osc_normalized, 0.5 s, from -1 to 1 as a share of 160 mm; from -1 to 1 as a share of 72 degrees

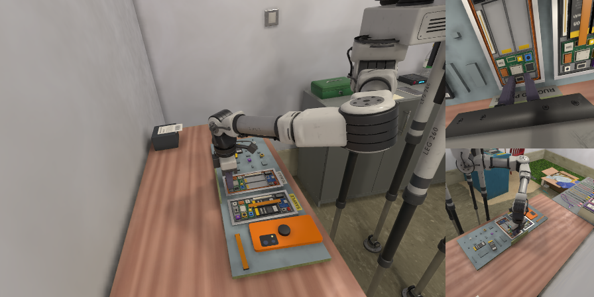R 707 38 32, 0 0 -100, -1 100 0, 20. Base. Camera 750 642 544, -5 -85 -53, -99 12 -11

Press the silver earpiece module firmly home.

[0.000, 0.000, 0.028, 0.000, 0.001, -0.007, 1.00, 0.000, 0.000, 0.000]
